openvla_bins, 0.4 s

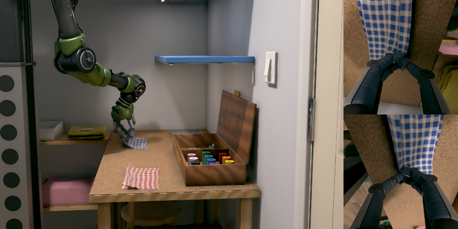R -208 106 1906, 11 99 14, 99 -11 2, 0, tips 0 -1 145, 12 9 147, -12 11 145. L -216 79 2090, 10 99 14, -99 11 -2, 0, tips 0 6 146, 12 -6 147, -12 -5 147. Base. Camera 410, -1 -99 -14

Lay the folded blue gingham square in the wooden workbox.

149 103 125 131 130 90 0 128 128 128 128 128 128 128 128 128 148 103 126 131 129 88 0 128 128 128 128 128 128 128 128 128 128 128 128
